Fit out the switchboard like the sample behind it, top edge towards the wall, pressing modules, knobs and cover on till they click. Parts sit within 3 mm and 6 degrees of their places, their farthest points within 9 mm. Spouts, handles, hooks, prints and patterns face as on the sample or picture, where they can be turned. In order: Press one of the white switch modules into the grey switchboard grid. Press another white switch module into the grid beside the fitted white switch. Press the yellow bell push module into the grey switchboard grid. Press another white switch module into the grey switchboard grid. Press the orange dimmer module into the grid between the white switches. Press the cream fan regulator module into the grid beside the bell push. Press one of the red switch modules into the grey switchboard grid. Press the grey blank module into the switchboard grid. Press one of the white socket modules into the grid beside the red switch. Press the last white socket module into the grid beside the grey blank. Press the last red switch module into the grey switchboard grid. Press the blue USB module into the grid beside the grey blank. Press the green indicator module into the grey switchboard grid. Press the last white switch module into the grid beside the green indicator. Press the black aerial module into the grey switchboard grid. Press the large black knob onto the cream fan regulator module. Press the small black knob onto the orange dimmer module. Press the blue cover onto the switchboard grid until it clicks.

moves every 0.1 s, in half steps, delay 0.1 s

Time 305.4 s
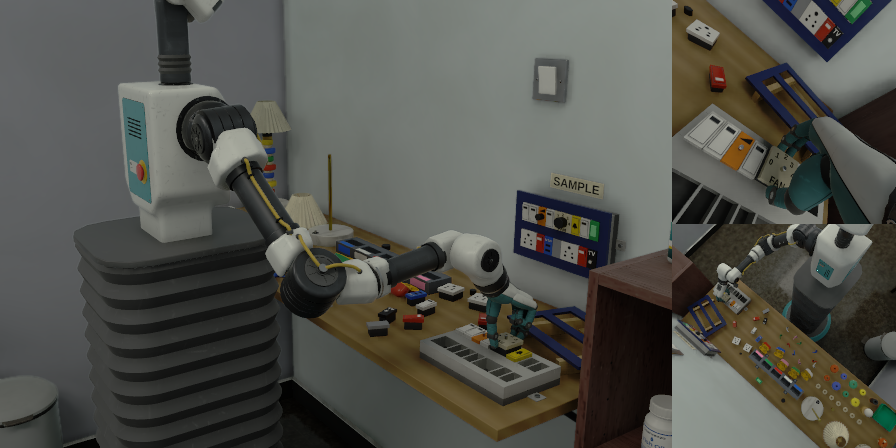C516 R582659589500600500584500555043t515516624i523574625m507574625r490543556l478542551e487612546

R496508501
hold
hold
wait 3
R501498502t500520496i500491498m499491497
hold
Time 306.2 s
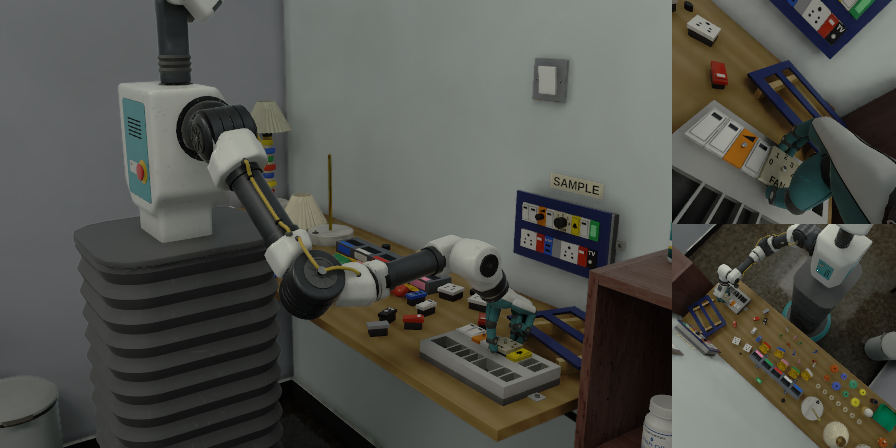C516 R582661589500600500584500555043t515516624i523574625m507574625r490543556l478542551e487613547

hold
hold
Rt500510499i500496500m500495499
Rt501500500i499500500m500499500
Rt500498500i500502500m500502500
R499496502t500496500i500504500m500504500
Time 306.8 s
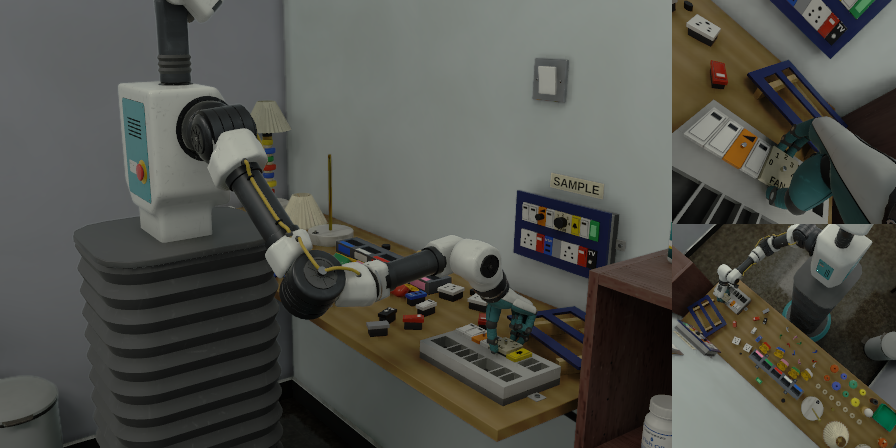C516 R582661589500600500584500555044t514515624i524575625m506575625r490543556l478542551e487613547

Rt500495500i500507500m500507500r500499502l500499501
Rt500496500r500496504l501498505
Rt501499500r500499505l500499504
Ri500501500r500499503l501498504
R498482501r500501505l501499504
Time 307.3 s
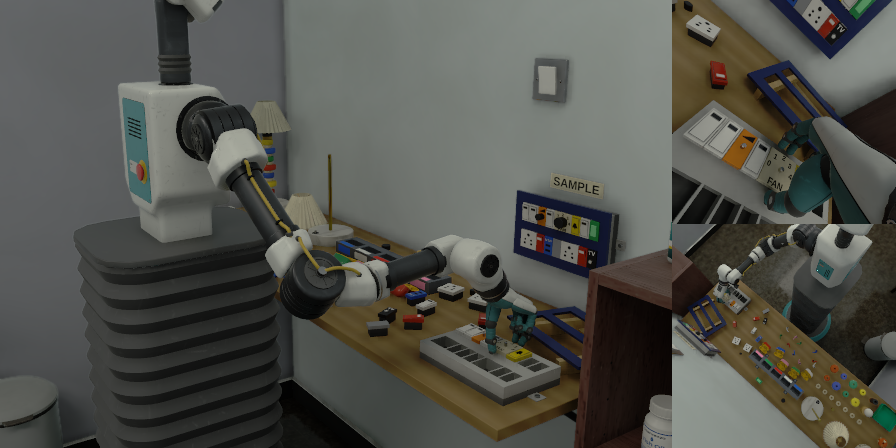C516 R582661589500600500584500555057t514510624i524582625m506582625r490540559l478540554e487613547

R498458501t500501500l501499504
R488452493l500501503
R467472479r500500502l500500502
R457492473
R462498476r500499501
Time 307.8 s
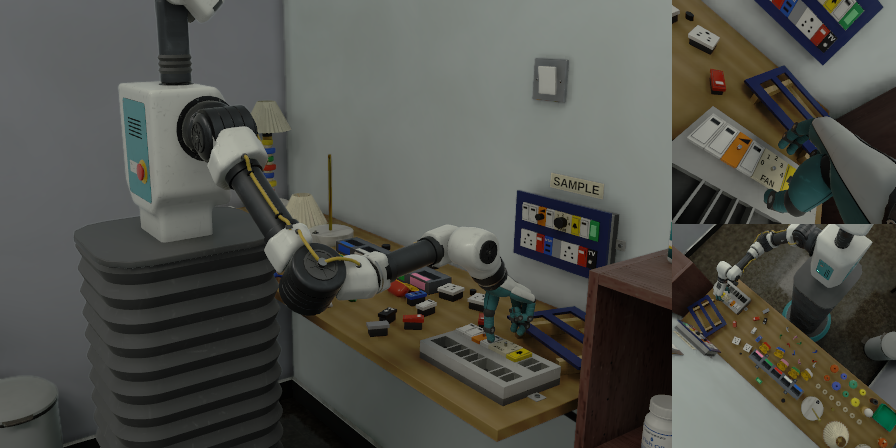C516 R580654587500600500584500555056t515511624i524582625m506582625r490541564l478539559e486607540

R476500488r500499501
R491504497
R499510502
R499518502
R499522502
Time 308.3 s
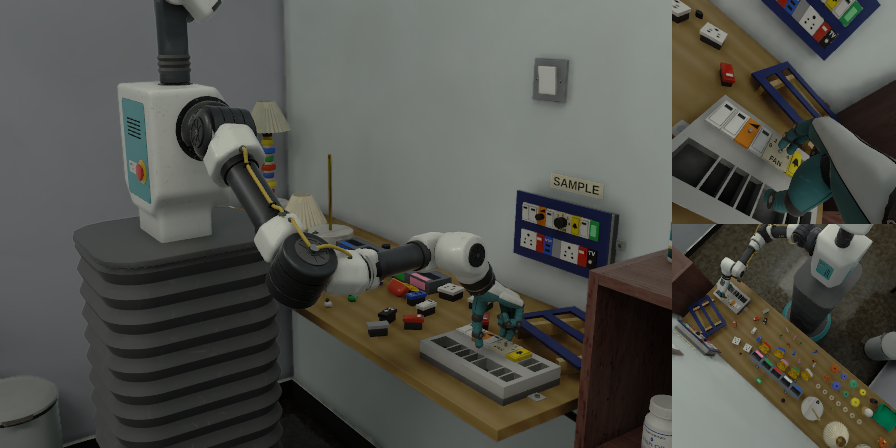C516 R574656584500600500584500555056t515511624i524582625m506582625r490540566l479539560e483602532

R499522502
R499522502
R496524501
R496528499
R496526499
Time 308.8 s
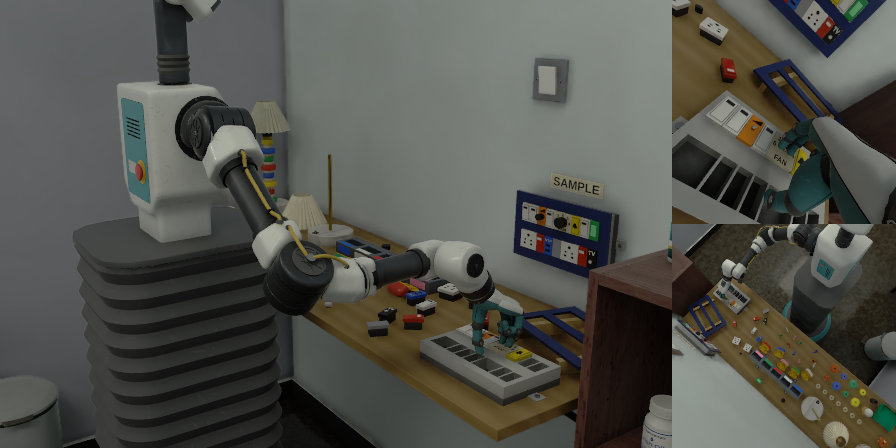C516 R575659584502600501584498555054t515511624i524581625m506580624r490540566l479539560e482606535

Ri500502501m501503502
Rm501504502
Ri500503501m502505502
R493522498t500505500i500497501m501498501
R493506498i500496501m501497501
R494490500t500505500m501496501
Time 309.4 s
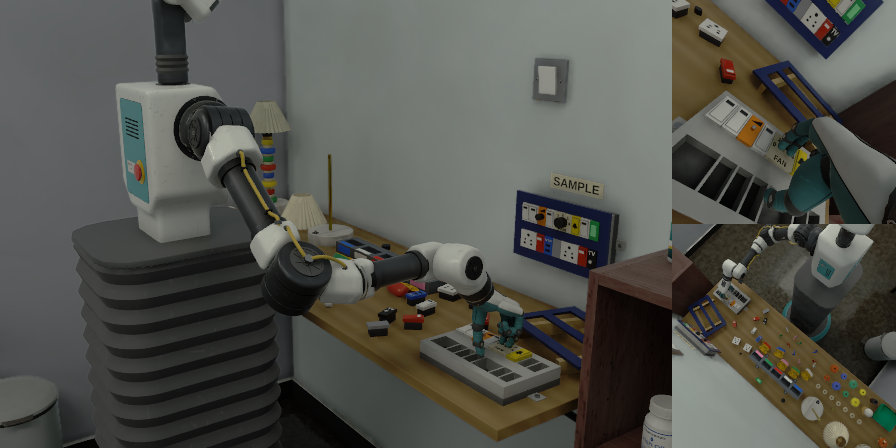C516 R575660584503600502584496555051t515513624i524579625m506579625r490540566l479539560e482606535

R496480499t500505500i500495500m501495500
R495468506t500504500i500495500m500495500
R499462523499510502500t500501500i500499500m500499500
R502462548498520501500t500508499i500495499m500496499r500500499l500500499
R506474575500532500500t500502500i500499500m500499500r500500501l501500500
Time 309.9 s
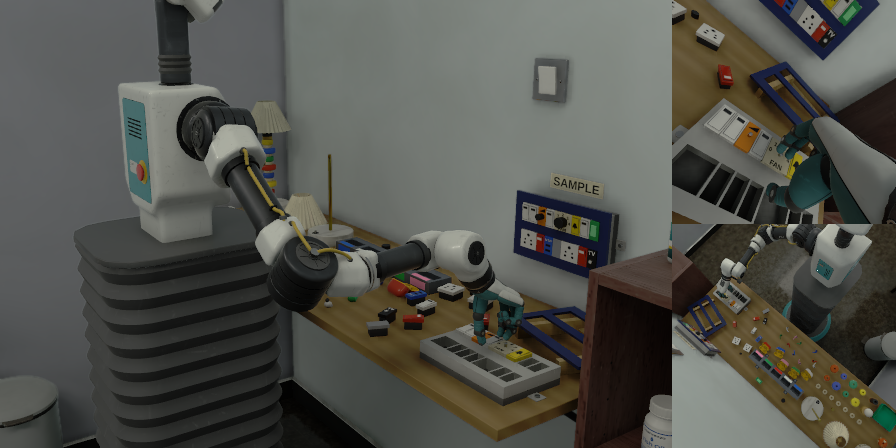C516 R575654586500600500586500551040t515519624i524574626m506574625r490540566l479539560e483603533

R510486597500540500500t500507499i500495499m500496499r500500499l500500499
R512496611500546500500t500498500i500501500m500501500r500500501l501500500
R513498613498550501500m500501500
R511498614498550501500
R509498614498548501500
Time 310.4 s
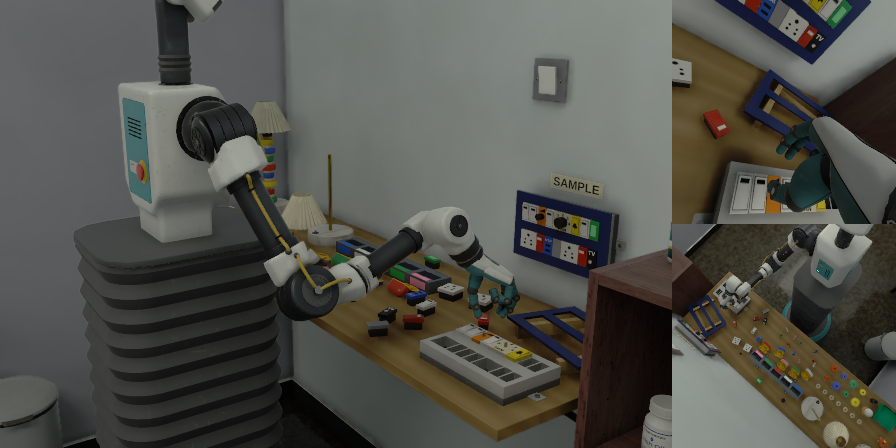C516 R577652611500600501599500516036t515522624i524572625m506572625r490540566l479539559e483626570

R508502606498546499500
R508508598499542498500
R505524580499534498500
R502536558500526500500
R501532531
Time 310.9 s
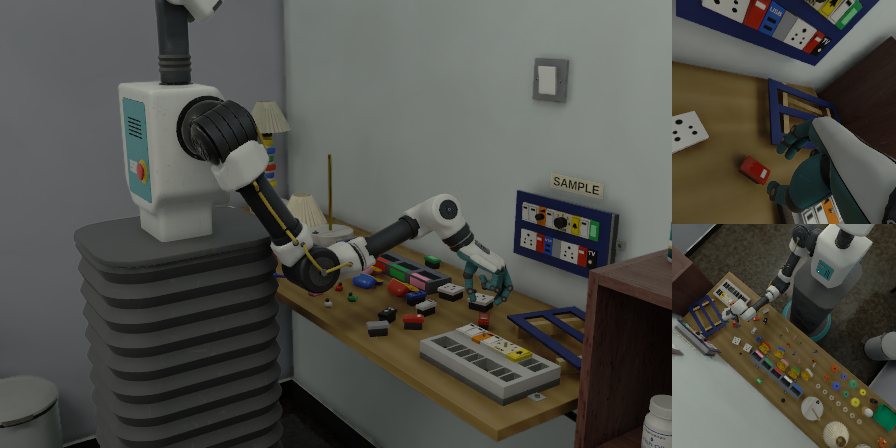C516 R580655635500600500598500480037t515521624i524573625m506573625r490540566l479539559e484626608

R499516511499504498500
hold
R496500499
R498498501500500500500
R498498501
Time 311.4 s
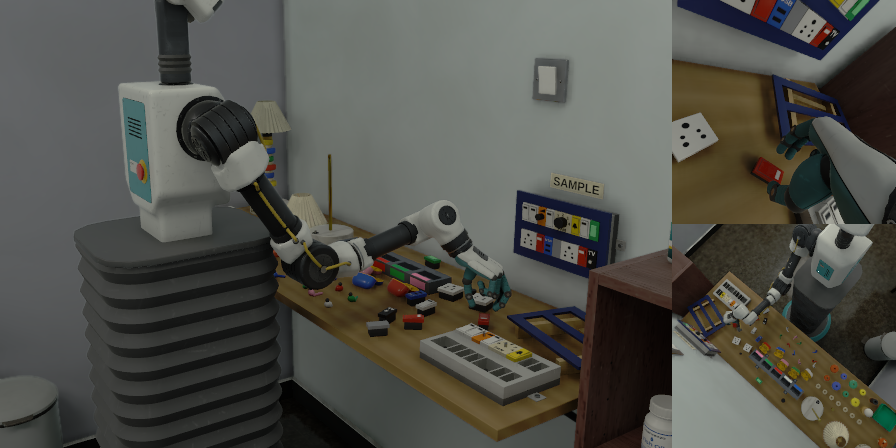C516 R580659638500600500597500476037t515521624i524573625m506573625r490540566l479539559e483625612

hold
R498502499
R496518501
R496530501500502500500
R496530501
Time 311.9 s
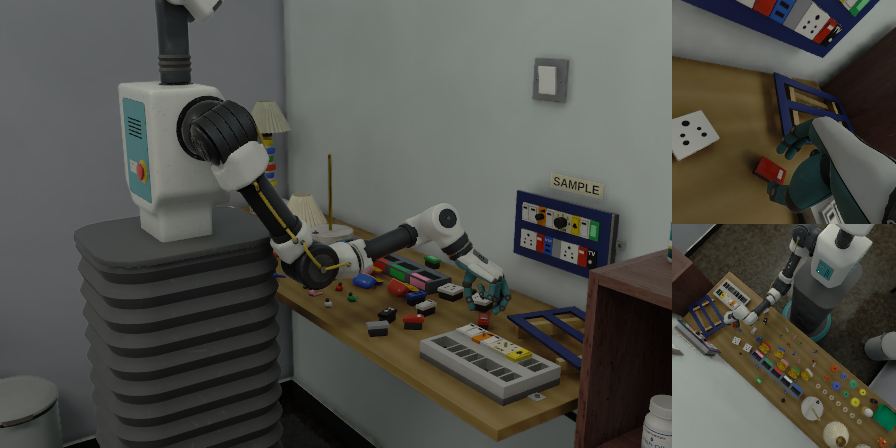C516 R580662638500600500597500476037t515521624i524573625m506573625r490540566l479539559e483625612

R498520501
R498514501
R498508501
hold
hold
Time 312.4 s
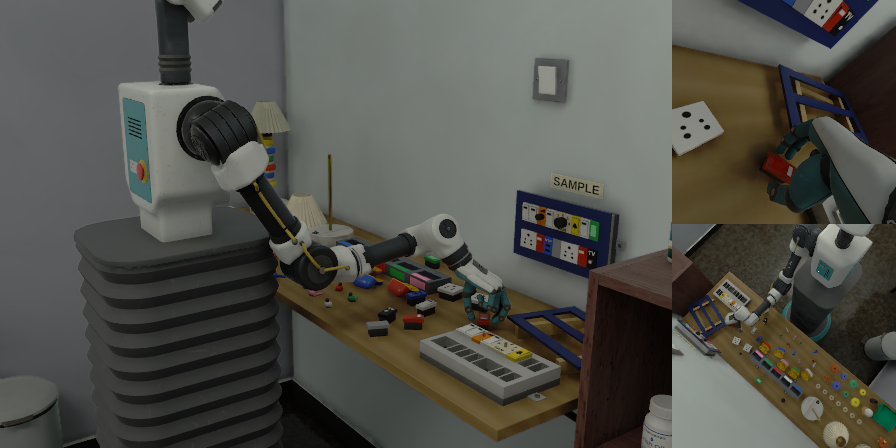C516 R580667638500600500597500475037t515521624i524573625m506573625r490540566l479539559e483626612

hold
Rt500504500i500496500m500496500
hold
Rt500504500i500496500m500496500
Rt500503500i500496500m500496500
Rt500503500i500496500m500496500
Rt500503500i500496500m500496500
Rt500503500i500496500m500496500
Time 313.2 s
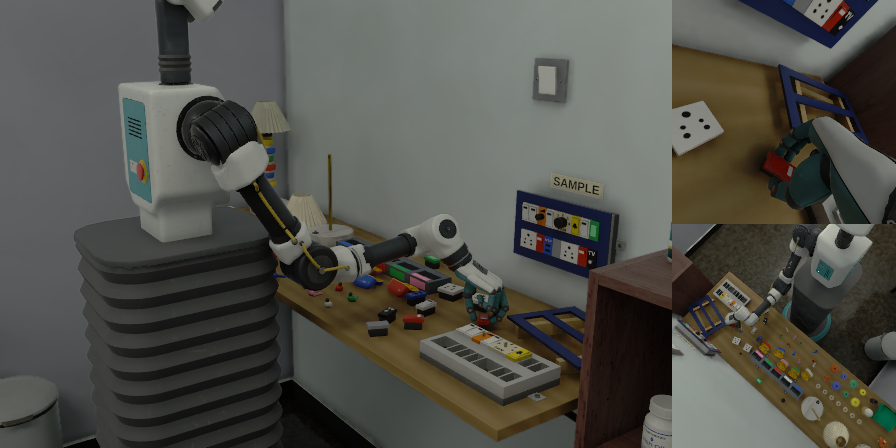C516 R580667638500600500597500475026t515526624i524567625m506567625r490540566l479539559e483626612

Rt500503500i500496500m500496500
Rt500499500i500498500m500498500
Rt500504499m500499499r500500499
Rt501511497i499497498m500497498r500500497l500500498
Rt501516496i499495498m500495498l500500497
R496490501t501514496r500500497l501500497
